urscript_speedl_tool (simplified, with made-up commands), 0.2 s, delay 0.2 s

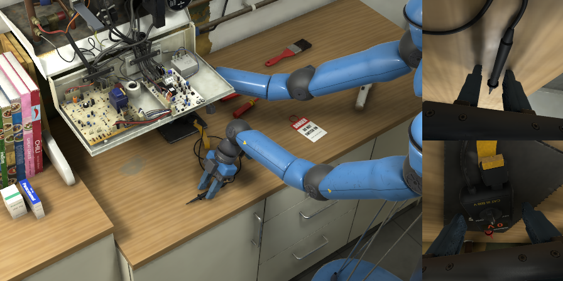R -110 1470 1577, -44 87 21, -44 0 -90, 86. L -5 1494 1242, -41 87 -28, 57 0 -82, 34. Camera 2312, 0 72 70, 100 -1 0

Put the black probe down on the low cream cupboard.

right: speedl(in_tool([-0.010, -0.003, -0.023, 0.00, 0.00, 0.00]), a=5)
right: rq_move(20)
left: speedl(in_tool([-0.015, 0.001, -0.023, 0.00, 0.00, 0.00]), a=5)
left: rq_move(163)
